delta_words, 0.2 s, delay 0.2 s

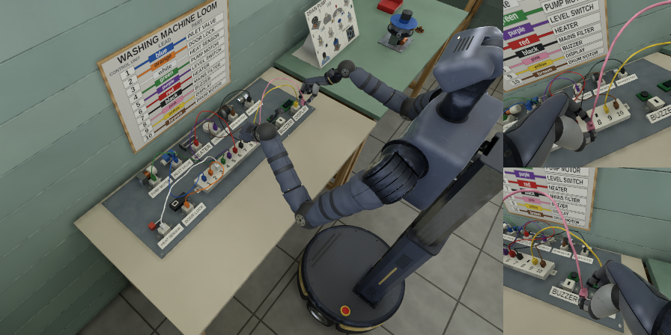R 259 1050 1124, -32 87 -38, -76 1 65, 5, tips 15 33 124, 15 61 126, 6 45 63, -10 43 56, -22 42 51. L 44 1052 905, 23 93 28, 78 -1 -62, 5, tips 15 -33 124, 16 -60 126, 7 -45 63, -10 -43 56, -22 -42 51. Base. Camera 1194, 2 81 58, 100 -3 0

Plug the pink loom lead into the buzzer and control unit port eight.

R left 69 down 48 away 2 tipnear 6 cw 1 tipleft 6 close 5t502518494i503481493m500500500r500500500l501499501 L left 43 down 47 away 45 tipaway 0 close 5t502481494i503520492m500500500r500500500l501501501
